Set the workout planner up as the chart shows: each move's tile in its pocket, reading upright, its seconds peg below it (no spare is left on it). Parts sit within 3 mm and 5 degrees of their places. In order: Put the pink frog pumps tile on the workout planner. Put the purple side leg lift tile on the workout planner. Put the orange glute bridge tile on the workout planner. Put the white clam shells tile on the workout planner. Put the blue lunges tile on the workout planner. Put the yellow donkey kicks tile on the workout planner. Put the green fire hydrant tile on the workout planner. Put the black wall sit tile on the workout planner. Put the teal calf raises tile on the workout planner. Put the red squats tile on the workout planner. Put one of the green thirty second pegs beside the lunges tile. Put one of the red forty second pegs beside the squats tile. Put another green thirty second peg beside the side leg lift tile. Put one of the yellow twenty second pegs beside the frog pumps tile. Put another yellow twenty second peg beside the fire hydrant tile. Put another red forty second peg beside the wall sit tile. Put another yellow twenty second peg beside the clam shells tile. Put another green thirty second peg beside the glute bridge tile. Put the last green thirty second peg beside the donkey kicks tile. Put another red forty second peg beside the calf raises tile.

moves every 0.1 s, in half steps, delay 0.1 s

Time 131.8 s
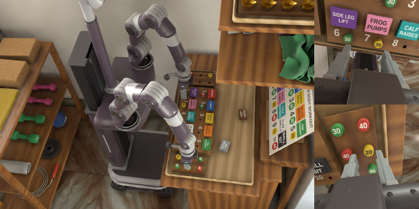C554 R497900444500600501482501402036e469782463 L501886548500600499482499402060e470770568

L532476589
L532492589
L532500589502500499500
L531500590
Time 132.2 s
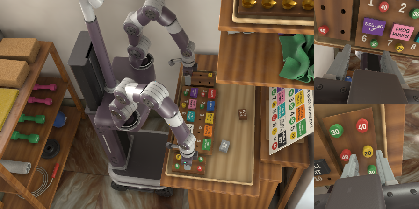C554 R497900444500600500482500402036e469783463 L508883566500600499482499402060e471768577

L531500590
L531498587
L530500583
L526500575
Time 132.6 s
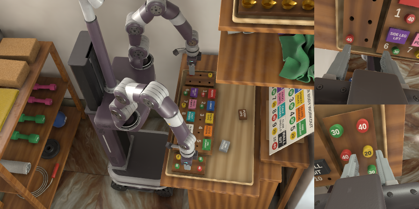C554 R497900444500600500482500402036e469783463 L514883584500600499482499402060e475769584

L518500554
L509498529
L503498513
L500498506500500500500
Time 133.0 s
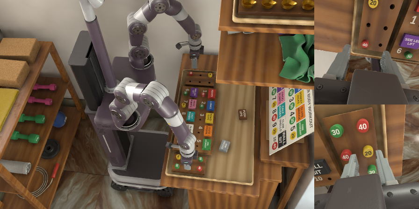C554 R497900444500600500482500402036e469782463 L517883592500600500482500402060e476770587

hold
hold
R499504498
R497512497
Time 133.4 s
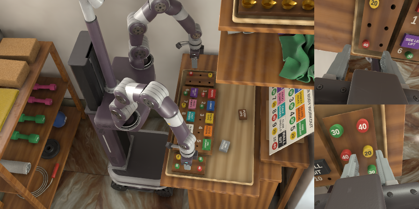C554 R497901444500600500482500402036e469783463 L517883592500600500482500402060e476770587

R497522497
R499528498
R499528498
R498520501
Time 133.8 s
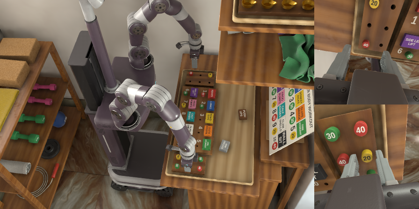C554 R498906443500600500482500402036e472787461 L517883592500600500482500402060e476770587

R498510501
hold
hold
hold
R498498501500498500464
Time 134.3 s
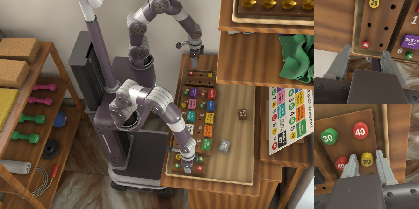C554 R497908443500600500482500402036e472788460 L517883592500600500482500402060e476770587

hold
hold
hold
R497492500
R497482500
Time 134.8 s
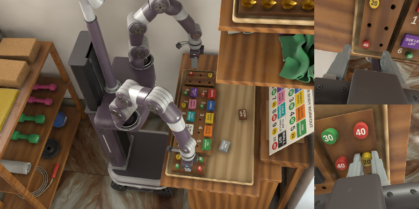C554 R497908443500600500483500402020e472787460 L517883592500600500482500402060e476770587

R500464503
R502446506
R507446518
R514466538
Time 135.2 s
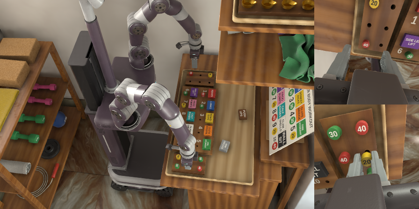C554 R498899444500600500483500402020e468781464 L517883592500600500482500402060e476770587

R524486558
R530496574 L500500500
R533498583
R534500585
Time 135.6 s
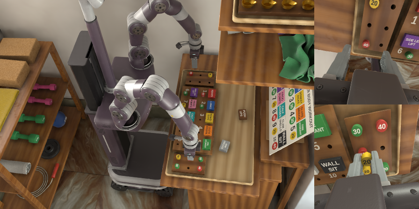C554 R503897457500600500482500402020e471780473 L517884592500600500482500402060e477770587

R530506577502502499500
R526518563
R516524542
R508522522
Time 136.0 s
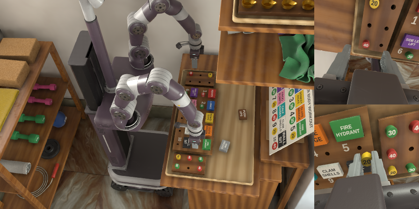C554 R509899471500600500482500402020e476782480 L517884592500600500482500402060e476770587

R502512506
R498506501
L497498500
hold
